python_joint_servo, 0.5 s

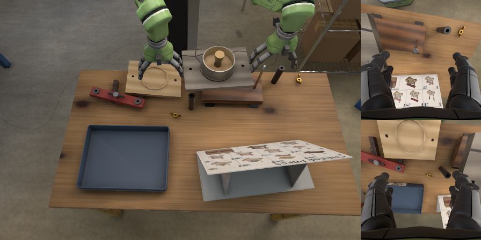R joints -2 -4 73 48 109 160 31, 528 -184 1049, -1 -2 -100, 17 99 -2, 126, tips 19 -74 147, 18 74 146, -18 74 146, -18 -74 147. L joints 1 19 43 56 105 163 6, 592 212 1047, 0 3 -100, 16 99 3, 126, tips 18 75 146, 18 -72 145, -18 -73 147, -18 74 147. Torso joints 806. Base. Camera 1070 -230 1790, -41 8 -91, 23 97 -2
right.servo_j([-0.041, -0.077, 1.272, 0.844, 1.894, 2.791, 0.544])
right.gripper.move(0.126)
right.move_thumb(0.019, -0.074, 0.147)
right.move_index(0.018, 0.074, 0.146)
right.move_middle(-0.018, 0.074, 0.146)
right.move_ring(-0.018, -0.074, 0.147)
left.servo_j([0.014, 0.334, 0.757, 0.970, 1.834, 2.838, 0.106])
left.gripper.move(0.126)
left.move_thumb(0.018, 0.075, 0.146)
left.move_index(0.018, -0.072, 0.145)
left.move_middle(-0.018, -0.073, 0.147)
left.move_ring(-0.018, 0.074, 0.147)
torso.move(0.806)
base.move(0.000, 0.000, 0.000)

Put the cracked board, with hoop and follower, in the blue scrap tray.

right.servo_j([0.132, 0.084, 1.179, 0.750, 1.984, 2.704, 0.360])
right.move_index(0.018, 0.099, 0.132)
right.move_middle(-0.018, 0.096, 0.134)
left.servo_j([-0.148, 0.316, 0.782, 0.970, 1.825, 2.886, 0.333])
left.move_thumb(0.018, 0.074, 0.147)
left.move_index(0.018, -0.096, 0.133)
left.move_middle(-0.018, -0.098, 0.132)
